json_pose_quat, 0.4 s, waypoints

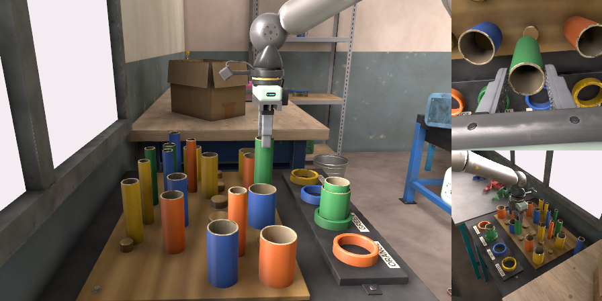R 607 -19 165, 0 0 -100, 0 -100 0, 40. Base. Camera 723 696 363, -4 -95 -30, -100 4 0
{"arm": {"position": [0.607, -0.019, 0.165], "rotation": [0.002, -1.000, -0.002, -0.001], "gripper": 0.040}, "base": [0.000, 0.000, 0.000]}

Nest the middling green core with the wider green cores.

{"arm": {"position": [0.489, 0.062, 0.230], "rotation": [0.004, -1.000, 0.000, 0.001], "gripper": 0.038}}
